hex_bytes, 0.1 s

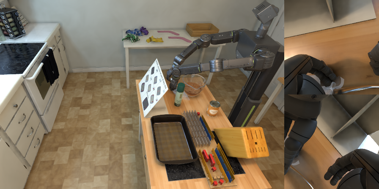R 296 933 1333, 22 98 5, -93 22 -28, 21, tips 13 22 105, 20 56 105, 5 56 105, -8 34 55, -18 33 50. L 317 955 1258, 45 78 44, 62 -63 47, 43, tips 13 -11 104, 20 -68 105, 5 -66 105, -8 -34 56, -18 -33 50. Base. Camera 1894, 2 64 77, 100 -3 0

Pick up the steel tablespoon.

800800800800800800BD08008008008008008008008008008008008008008008008008008008008008005A2800800800800800800800800800800800800800800800800800800
